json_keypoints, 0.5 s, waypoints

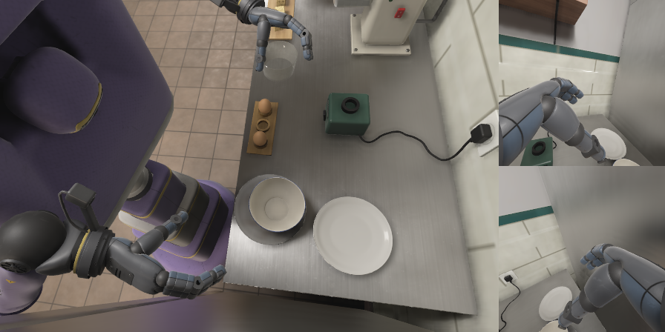R 413 -113 1277, 48 65 -59, 83 -56 5, 83, tips 17 -11 104, 26 92 107, 7 92 107. L 415 280 1253, 41 -71 -57, -91 -27 -32, 83, tips 17 11 104, 26 -92 107, 7 -92 107. Camera 539 -118 1681, -22 34 -92, 93 36 -10
{"right": {"points": [355.4, -190.9, 1348.7, 370.3, -84.3, 1274.9, 455.0, -142.0, 1280.0], "thumb": [16.7, -10.8, 104.2], "index": [26.3, 91.7, 106.6], "middle": [7.2, 91.7, 106.6]}, "left": {"points": [364.8, 365.2, 1321.3, 368.0, 266.0, 1236.6, 461.1, 294.1, 1269.3], "thumb": [16.7, 10.8, 104.2], "index": [26.3, -91.8, 106.6], "middle": [7.2, -91.8, 106.6]}}

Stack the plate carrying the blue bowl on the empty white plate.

{"right": {"points": [355.2, -190.8, 1299.1, 370.0, -84.2, 1225.4, 454.8, -141.8, 1230.4]}, "left": {"points": [364.7, 364.7, 1321.3, 368.0, 265.6, 1236.4, 461.1, 293.7, 1269.2]}}
